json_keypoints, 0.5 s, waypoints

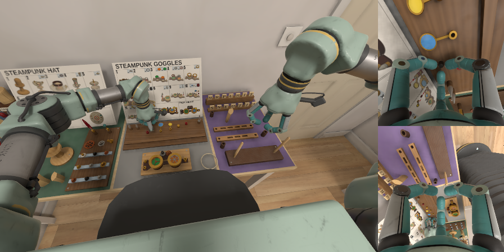R 344 -291 1034, 0 0 -100, -67 74 0, 16, tips 0 -16 132, 14 8 132, -14 8 133. L 566 125 820, 0 0 -100, -98 -20 0, 18, tips 0 17 132, 15 -9 133, -15 -9 132. Base. Head -8 52. Camera 101 -12 1387, 61 -9 -79, -14 -99 0
{"right": {"points": [343.8, -291.4, 1154.3, 355.7, -304.1, 1034.3, 331.9, -277.6, 1034.4], "thumb": [0.0, -15.7, 132.1], "index": [13.6, 7.8, 132.3], "middle": [-13.9, 7.9, 132.7]}, "left": {"points": [565.8, 124.3, 939.5, 547.0, 120.6, 819.5, 584.5, 128.5, 819.5], "thumb": [0.0, 17.2, 132.3], "index": [14.9, -8.6, 132.5], "middle": [-14.8, -8.7, 132.3]}, "base": [0.0, 0.0, 0.000], "head": [-0.140, 0.907]}

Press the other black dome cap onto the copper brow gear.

{"right": {"points": [343.9, -290.5, 1154.3, 355.4, -304.1, 1034.4, 332.0, -277.6, 1034.3], "thumb": [0.0, -15.8, 132.2], "index": [13.9, 7.6, 132.2], "middle": [-13.2, 7.9, 132.5]}, "left": {"points": [565.6, 124.5, 932.2, 549.5, 121.2, 812.2, 582.1, 128.0, 812.2], "thumb": [0.0, 12.2, 132.3], "index": [10.9, -6.6, 132.5], "middle": [-10.8, -6.7, 132.3]}, "base": [0.0, -0.5, 0.000], "head": [-0.129, 0.907]}
